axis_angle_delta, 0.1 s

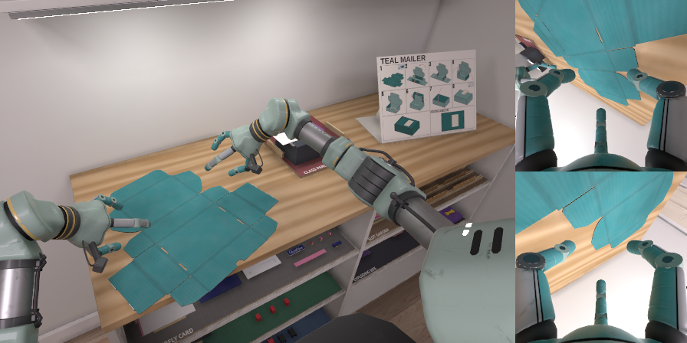R 769 -119 92, 44 55 -71, 37 61 70, 85, tips 0 -50 147, 44 25 146, -44 25 146. L 644 164 93, 37 -60 -71, -29 65 -70, 85, tips 0 51 147, 44 -25 146, -44 -25 146. Base. Camera 67 169 650, 68 -40 -62, -49 -87 3

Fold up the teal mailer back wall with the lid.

right position: -0.1 0.1 -1.8; gripper: 8.5; index: 0.0 0.0 0.0; middle: 0.0 0.0 0.0
left position: 0.1 -0.1 -1.8; gripper: 8.5; thumb: 0.0 0.0 0.0; index: 0.0 0.0 0.0; middle: 0.0 0.0 0.0
base: 0.0 0.0 0.0
